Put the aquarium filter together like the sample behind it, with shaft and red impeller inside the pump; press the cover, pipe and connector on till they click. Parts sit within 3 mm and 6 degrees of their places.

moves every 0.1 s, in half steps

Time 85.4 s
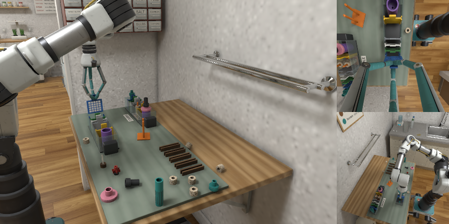C522 R413592526500600500400500506002t500494699i505502698m491506700e458499452

hold
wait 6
R499500501
R500502500503502500500
R501506499506502503500
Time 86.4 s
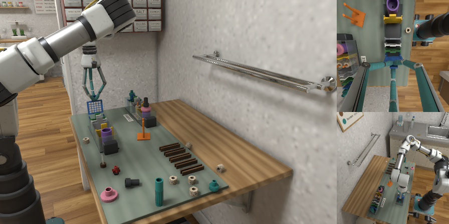C522 R414593526500600500400500506002t500494699i505502698m491506700e458500452

R503510497509504502500
R503516497507504504500i488499496m516490493
R501522499506504503500
R499528501
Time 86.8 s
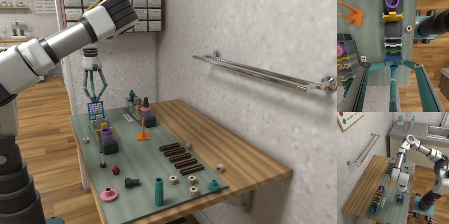C522 R414595526498600505400497508002t500495699i505503699m491507700e461501449

R499534501
R497544500
R497552500
R497558500
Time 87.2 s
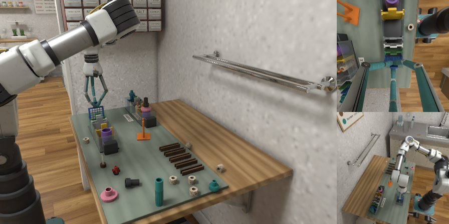C522 R414602526498600505400497509002t500495699i505503699m491507700e462504450

R499558501
R497550500
R497540500
R497526500
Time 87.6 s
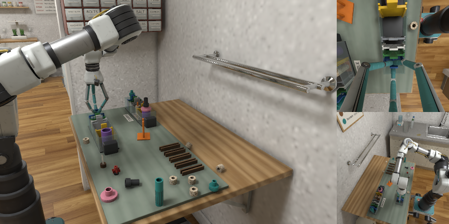C522 R414611526497600505400497509002t500495699i505503699m491507700e462509452

Rt500507498m516489493
R497506503
hold
hold
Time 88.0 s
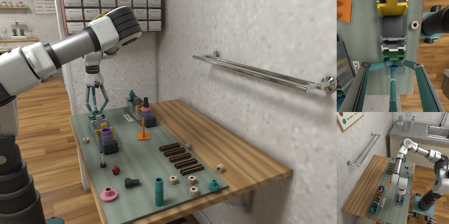C522 R414613526498600505400497509002t500495699i505503699m491507700e462510453

hold
R497498500t500505498i491499497m512492495
R497496500t500502499i497500499m504497498
Rt500499500i501500500m499500500
Rt500499500i501501500m499501500
Rt500498500i502501500m499501500
Rt500498500i502502500m499501500
Rt500493500i505503500m496502500
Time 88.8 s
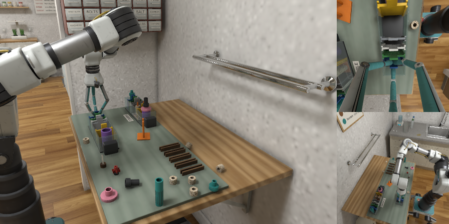C522 R414612526498600505400497509008t500492699i507504699m488508700e462509453

Rt500492500i506504500m495502499
Rm497500499
Rm500499499
R499496501i502501501
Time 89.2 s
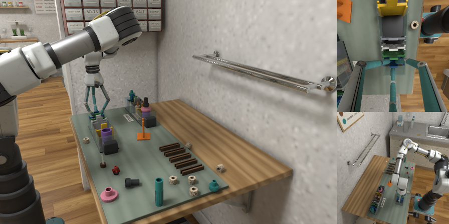C522 R414612526498600505400497509020t500484699i513507699m484509699e462509453

R497492500
R499482499
R499466499
R504450490t500494500i504503500m496502500
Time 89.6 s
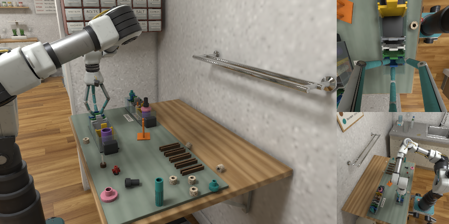C522 R414610526498600505400497509020t500484699i514508700m485509699e462508452

R514440472t500490500i508505500m492504500
R529444448
R547462421
R560480401i502501500
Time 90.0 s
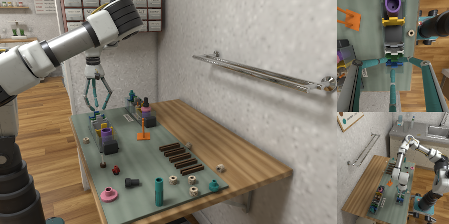C522 R419601519498600506400497509039t500474699i522513700m478513699e465504443

R568494386499498499500e539496374
R571500380e536500362
R572502379e527508363
R572502379496500499500e524516357
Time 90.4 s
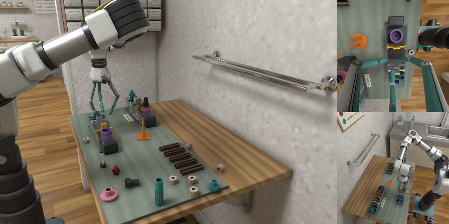C522 R431601500498600506400498508039t500474699i523513700m477513699e471503421

R573502378e514518353
R573502378e505522348
R572502376496498499500e497526346
R573502378e488534346
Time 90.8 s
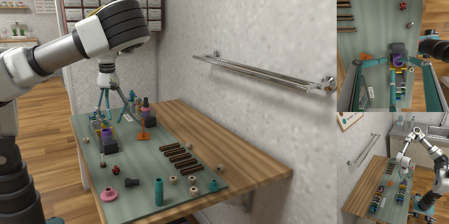C522 R443602480498600504400498508039t500474699i523513700m477513699e473507396

R572502379e479538348
R572502379e467540351
R572500379e458542353
R573502378496500499500
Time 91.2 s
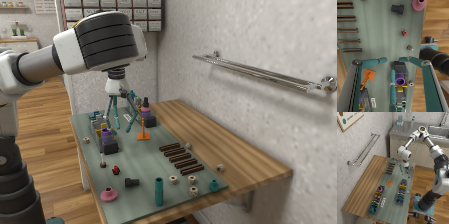C522 R456602460498600504400498507039t500474699i523513700m477513699e468513371

R572500376
R572502376
R572502379497498497500
R572502379
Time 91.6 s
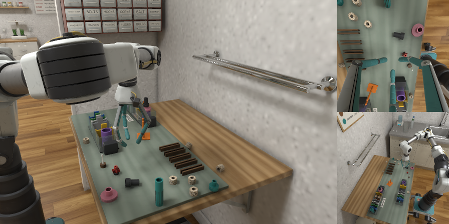C522 R468603440499600503400498507039t500474699i523513700m477513699e459521350

R573500378e429554409
R572500379496500499500e432552417
R572500379e434548430
R569502385496500499500e442544442
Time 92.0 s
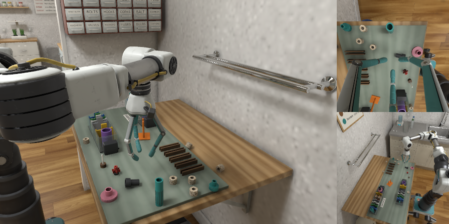C522 R480603420499600502400499506039t500474699i523513700m477513699e448530336

R564502394
R555500407
R542500427
R529498448
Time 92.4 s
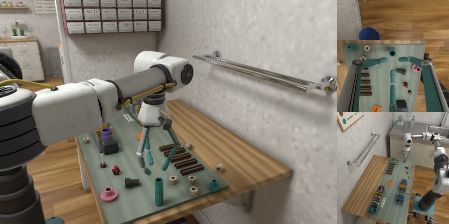C522 R490604404499600501400499506039t500474699i523513700m477513699e441536330

R517498469
R509498484
hold
R500498497499500499500
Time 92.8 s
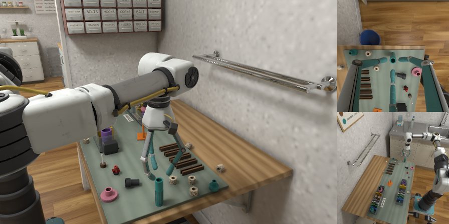C522 R493604399499600500400499506039t500474699i523513700m477513699e439537328

R497496500
hold
hold
hold
R497500503
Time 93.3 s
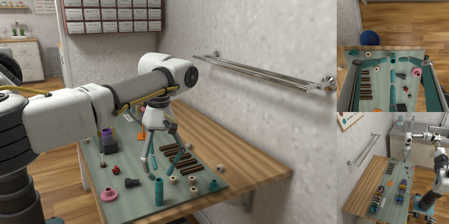C522 R493604399500600500400500506039t500474699i523513700m477513699e439537328

R497506503
R496520502
R496532502
R496538502
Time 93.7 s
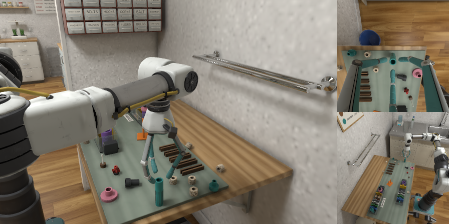C522 R493608399500600500400500506039t500474699i523513700m477513699e439537328

R496538502t500502500i497498499m502499500
R496530502t500504500i495497499m504498500
R496518502t500504500i496497500
R496508502t500504500i497498500m504498500
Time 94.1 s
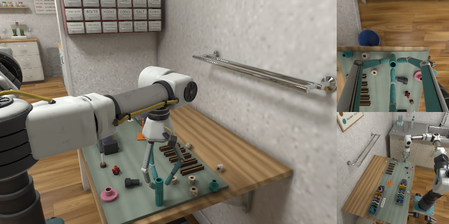C522 R493613399500600500400500506031t500478699i519511699m481511699e439538328

Rt500504500i497498500m504498500
Rt500504500i496498500
Rt500504500i496498500m504498500
Rt500504500i496498500m504498500
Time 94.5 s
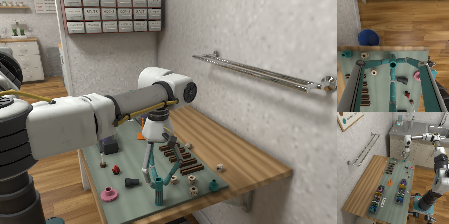C522 R493613399500600500400500506022t500482699i515509699m485509699e439538328

Rt500499500i501500500
Rt500501500i498499500m501499500
Rt500507498i490494497m508495497
R497496500t500514495i483490493m514491494
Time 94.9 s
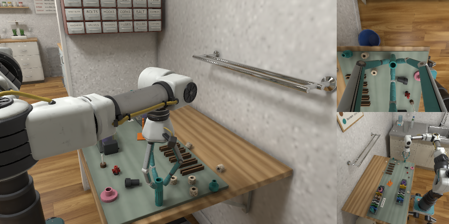C522 R493613399500600500400500506020t500483699i514509700m486508699e439538328

R497492500t500512496i485491494m514492495
R496480504
R492462512i486490494m514492495
R480452531i485490494
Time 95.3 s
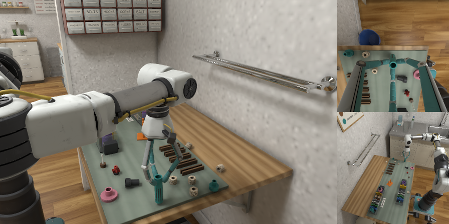C522 R492610400500600500400500506019t500484699i514509699m487507699e439538328

R465450557t500511496m515492494
R446454583t500512496i484489493e531466528
R433456604m516492494e543454539
R426458617m516491494e552448550
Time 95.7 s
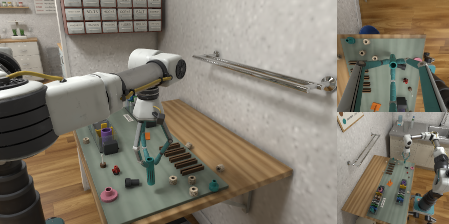C522 R484602413500600500400500506018t500484698i514508699m487508699e444533333

R422458621t500513496i483489493e557440562
R421458623i482489493m516489493e559438572
R421458623i481489492e558436579
R421458623m517489493e557436589
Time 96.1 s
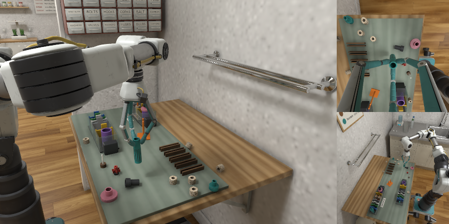C522 R473597431500600499400500506018t500484698i514508699m488508699e455522345

R421460623t500514496e554438598
R421458623i480489492e549436607
R420460624t500514495m518488492e544436613
R420458624t500515495i479488491e537438620
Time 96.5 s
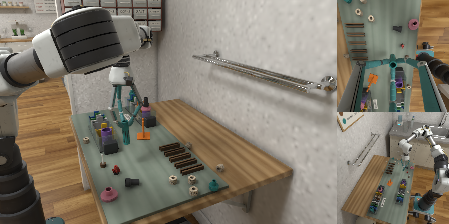C522 R460590453500600499400500506018t500484698i514508699m487508699e464510363

R420458624e529438623
R421458623
R421460623
R421460623
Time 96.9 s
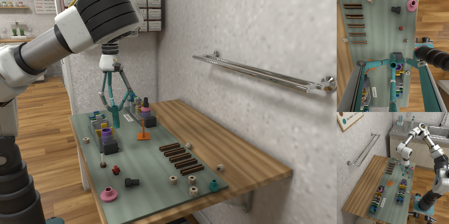C522 R447583473500600499400500506018t500485698i514508699m487508699e468499386

R421460623
R419460621e486456631
R419458621
R421458623
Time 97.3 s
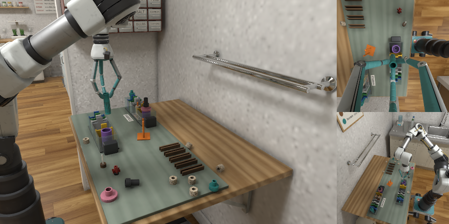C522 R435577493500600499400500506018t500485698i514508699m487508699e466491409

R421458623
R421460623
R421460623
R422468621
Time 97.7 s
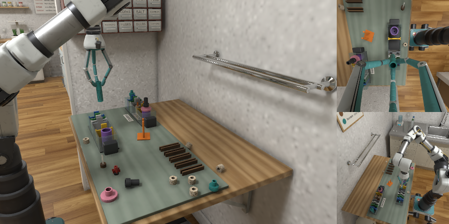C522 R422570513500600499400500506018t500485698i514508699m487508699e459487431

R424480617
R433510604e451504604
R445548585
R460580559
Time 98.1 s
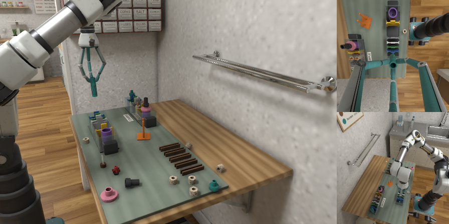C522 R412573530500600499400500506018t500485698i514508699m487508699e451487449

R478600534
R488596513
R494582503
R497558500
